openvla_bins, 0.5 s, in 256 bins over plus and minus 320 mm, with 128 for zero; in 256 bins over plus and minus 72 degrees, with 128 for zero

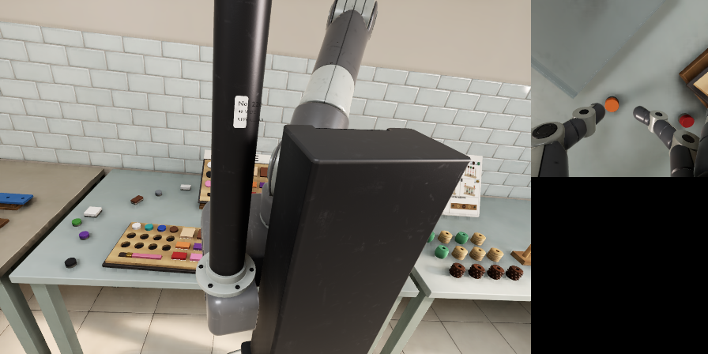R 147 120 1074, -15 85 51, -69 -46 56, 39, tips 0 -32 176, 30 122 160, 0 30 178, -30 125 157. Base. Camera 689, 11 -87 -48

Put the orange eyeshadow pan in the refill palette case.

135 140 137 128 128 128 65 128 128 128 128 128 128 128 128 128 128 128 128 128 128 128
